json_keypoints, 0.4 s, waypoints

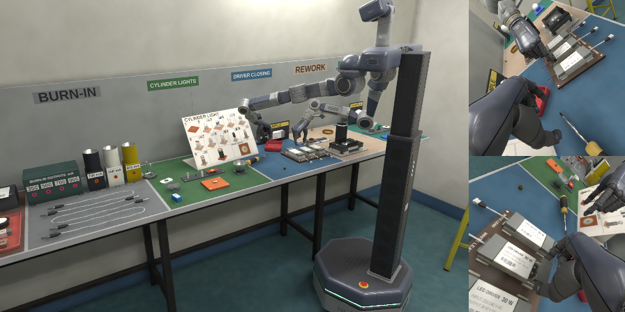R 462 -46 63, 0 0 -100, 35 94 0, 25, tips 15 19 124, 15 72 125, 7 45 63, -10 42 56, -22 41 51. L 582 150 116, -1 -3 -100, 35 94 -3, 37, tips 15 -11 124, 15 -83 125, 7 -44 74, -10 -40 66, -21 -39 60. Base. Camera -512 1675 733, 61 -70 -36, -76 -65 -3
{"right": {"points": [462.5, -46.2, 183.3, 454.6, -67.2, 63.4, 470.3, -25.4, 63.3], "thumb": [15.1, 19.0, 124.2], "index": [15.1, 72.2, 125.3], "middle": [6.7, 45.1, 62.5], "ring": [-10.0, 42.3, 56.1], "little": [-21.6, 41.4, 50.9]}, "left": {"points": [582.6, 152.9, 235.7, 591.9, 176.3, 114.9, 571.8, 122.8, 116.6], "thumb": [15.3, -11.1, 124.1], "index": [14.9, -82.7, 125.1], "middle": [6.5, -43.8, 74.0], "ring": [-9.6, -40.5, 66.2], "little": [-21.5, -38.8, 59.5]}, "base": [0.0, 0.0, 0.000]}

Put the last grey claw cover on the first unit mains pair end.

{"right": {"points": [461.2, -47.1, 178.1, 455.5, -60.1, 58.0, 466.0, -32.4, 58.2], "thumb": [16.2, 36.2, 120.4], "index": [17.1, 55.5, 121.5], "middle": [6.7, 44.6, 63.2], "ring": [-10.5, 41.8, 56.6], "little": [-21.0, 40.6, 51.6]}, "left": {"points": [582.6, 153.0, 235.7, 591.8, 176.2, 114.9, 571.8, 123.0, 116.5], "thumb": [15.4, -11.2, 124.1], "index": [14.9, -82.1, 125.1], "middle": [6.5, -43.8, 74.1], "ring": [-9.6, -40.5, 66.3], "little": [-21.1, -39.3, 59.1]}, "base": [-0.1, -0.1, 0.000]}
